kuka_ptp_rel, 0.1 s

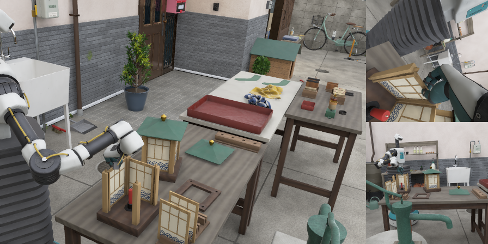R joints 10 60 103 111 -96 -112, 380 -340 974, 34 31 -89, -56 83 7, 0, tips 15 38 123, 23 53 125, 4 52 125, -10 38 59, -21 40 54. Torso joints 392. Base. Camera -142 -1511 1758, 54 74 -40, 83 -56 8

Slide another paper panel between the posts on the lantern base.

SET_thumb({thumb_x -1.0, thumb_y -7.1, thumb_z 2.0})
SET_index({index_x 0.9, index_y 4.1, index_z 1.1})
SET_middle({middle_x -0.2, middle_y 4.1, middle_z 1.0})
